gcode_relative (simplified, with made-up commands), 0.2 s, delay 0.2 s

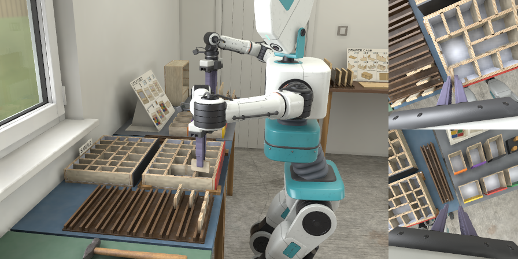R 400 -379 239, 0 0 -100, -45 -89 0, 30. L 361 147 102, 0 1 -100, -20 -98 0, 9. Base. Camera 151 1437 666, 17 -93 -32, -98 -18 0

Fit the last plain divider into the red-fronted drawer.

T2 G91 G1 X-3.5 Y-11.7 Z-5.2 A0.1 B0.0 C4.2 S0.0
